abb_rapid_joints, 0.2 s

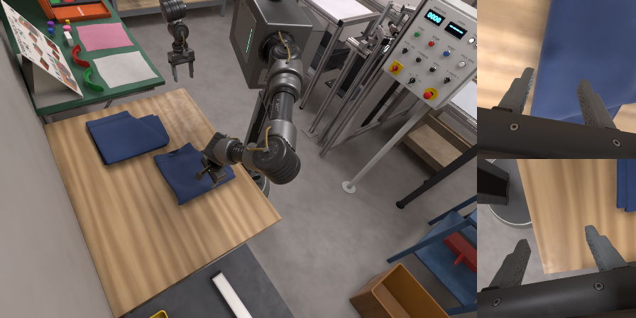R joints 97 22 -115 132 -54 -8 -97, 345 -99 203, -10 24 -97, 93 36 -1, 70. L joints 79 72 -124 126 -45 -24 -26, 302 395 83, 5 -13 -99, 36 -92 14, 56. Torso joints 853. Base. Camera 502 978 1048, -28 -54 -79, -95 24 18
T_ROB_R: MoveAbsJ [96.6,21.9,-115.3,131.7,-53.6,-8.2,-97.1], vmax, fine, tool0;
T_ROB_R: g_MoveTo 70.1;
T_ROB_L: MoveAbsJ [78.7,72.2,-123.5,126.1,-45.5,-24.2,-26.2], vmax, fine, tool0;
T_ROB_L: g_MoveTo 55.8;
Set_torso [852.9];
Set_base [0.0,0.0,0.0];

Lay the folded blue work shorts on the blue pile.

T_ROB_L: MoveAbsJ [77.3,71.6,-123.6,124.9,-43.9,-24.5,-27.3], vmax, fine, tool0;
